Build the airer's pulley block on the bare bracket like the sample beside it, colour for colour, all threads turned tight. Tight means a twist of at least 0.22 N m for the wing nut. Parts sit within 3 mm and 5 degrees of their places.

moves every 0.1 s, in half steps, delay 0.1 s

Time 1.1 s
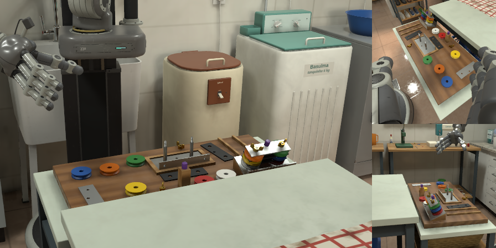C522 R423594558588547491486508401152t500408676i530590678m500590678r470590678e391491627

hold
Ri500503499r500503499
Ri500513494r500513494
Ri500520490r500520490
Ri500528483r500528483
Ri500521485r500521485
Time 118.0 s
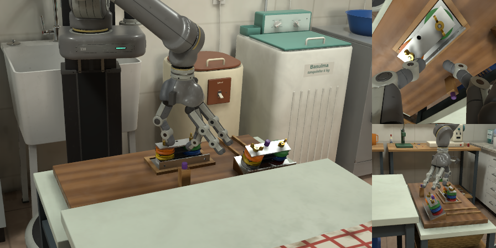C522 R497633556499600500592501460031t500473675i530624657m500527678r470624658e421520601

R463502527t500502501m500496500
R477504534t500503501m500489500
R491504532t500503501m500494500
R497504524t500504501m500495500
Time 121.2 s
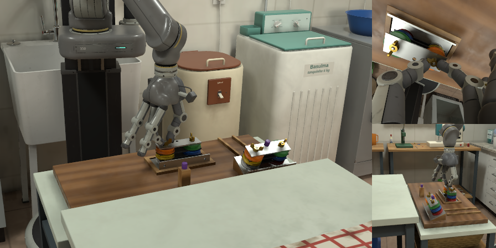C522 R488634564500600500428501430012t500481676i530607670m500516677r470612668e427503611

R500500500500472500500t500499500i500501500m500500501
R500490500500468500500t500498500m500502500
R501470499t500496500m500504500
R505454488499500499500t500499500m500501499
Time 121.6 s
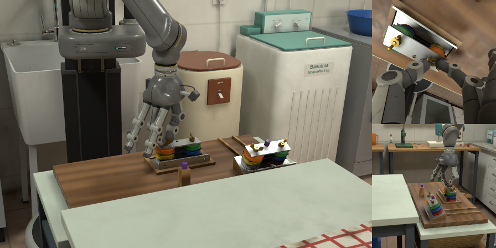C522 R488633564500600501441501419013t500480676i530606671m500517678r470611668e426503611

R511450464495508497500t500495500i500506496m500505500r500505497e492490509
R521466433488514492500i500510493r500509493e499506496
R533494407484520488500i500514489m500504501
R538512395481522488500i500510492
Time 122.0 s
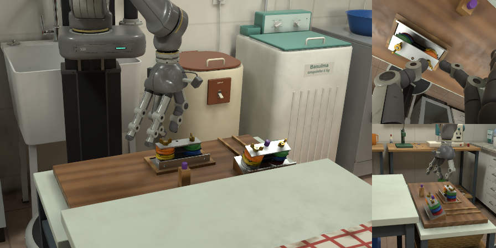C522 R491624556503600495437499422022t500476676i530611668m500521677r470614666e425501613

R538516395479522489500i500508493m500502500r500505496
R532512413482518492500i500505496m500501500r500505496
R524508439486514493500i500504497r500505496
R514504464490508495500r500505495
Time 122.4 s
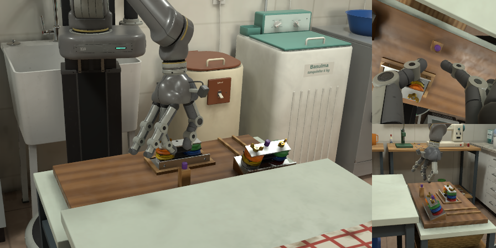C522 R499626534509598482426495433025t500474676i530623659m500523678r470620662e432509607

hold
R501500499r500504496e496502498
Rr500503497
Rr500503497
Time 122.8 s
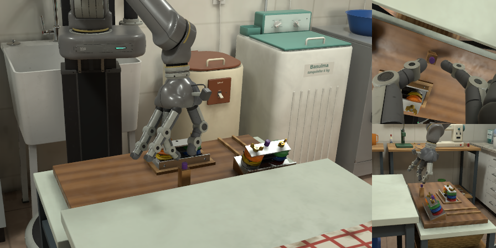C522 R500627529510597478423494436026t500474676i530624657m500523678r470620661e433511606

hold
Rr500503497
Rr500503497
R497500500r500503497
Rr500506494
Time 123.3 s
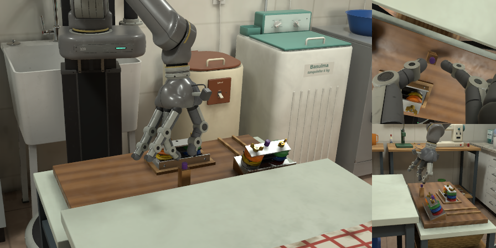C522 R500627529511597478423494436026t500474676i530624658m500523678r470618663e433511606

hold
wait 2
R500502500
R501516499
R503532500t500503500m500496500
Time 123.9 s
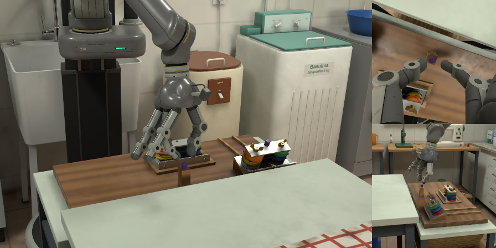C522 R500627529511597478423494436026t500474676i530624658m500523678r470619662e433511606

R503536500t500504500
R501528501t500504500m500495500
R500514500t500504500m500495500
Rt500504500m500495500
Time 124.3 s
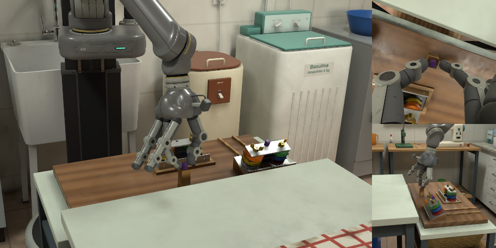C522 R501634529511597478423494436019t500477676i530624658m500520678r470619662e434515605

Rt500504500m500495500
Rt500504500m500496500
Rt500501500m500499500
Rt500504498i500499501m500493497r500504496
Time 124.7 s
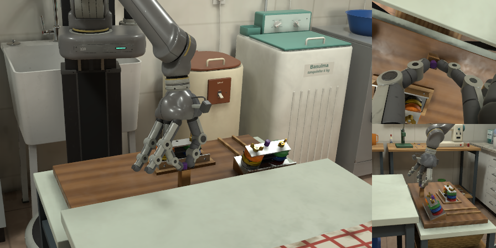C522 R501634529511597478423494436011t500481676i530624658m500515679r470619662e434515604

R500498500t500508497i500495504m500486494r500501500
R500484500t500511495i500491507m500483492r500496503
R500466500t500510496i500492506r500494505
R500444500t500511496i500492506m500484493r500492506
R499426501i500492505r500492505e486466518
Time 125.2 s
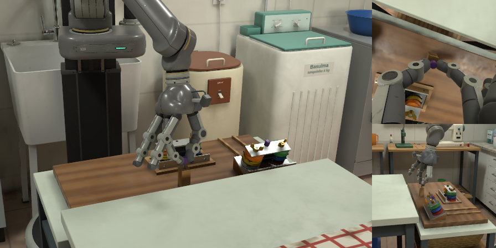C522 R501629529511597477423494436008t500482675i530615664m500513677r470614666e434513605

R500422506500496500500i500492505r500494504e483464520
R498430515500492500500i500492505r500495503e482464522
R495460539500478500500i500492505r500494504
R490492565501462501500i500492505r500495503
